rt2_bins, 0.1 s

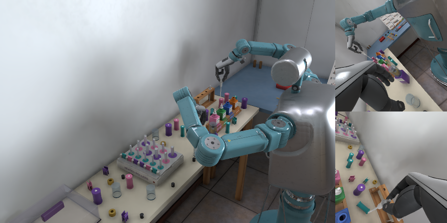R 583 -199 1035, 1 0 -100, 89 46 1, 0, tips 15 36 124, 16 57 125, 7 44 63. L 458 250 998, 0 0 -100, 0 100 0, 52, tips 15 -14 125, 21 -81 126, 4 -80 126. Base. Camera -172 1290 1784, 53 -68 -50, -80 -60 -2

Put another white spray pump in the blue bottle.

0 116 132 127 128 128 128 254 128 128 128 128 128 128 128 128 128 128 128 128 128 128 128 117 128 128 128 128 128 128 128 128 128 128 128 128
